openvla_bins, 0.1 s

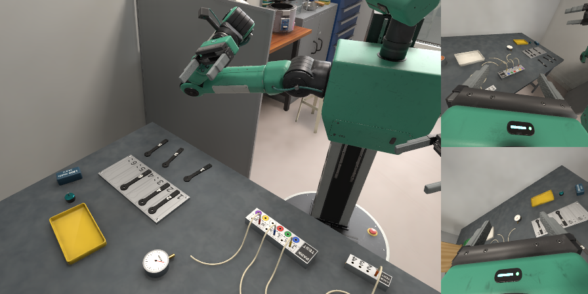R -60 -183 813, -52 77 -36, -65 -10 75, 110. L 422 44 686, -96 27 11, -9 -66 75, 110. Base. Camera 721, 0 -78 -62

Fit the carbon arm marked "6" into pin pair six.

128 129 128 128 128 128 255 128 128 128 128 128 128 255 120 137 129
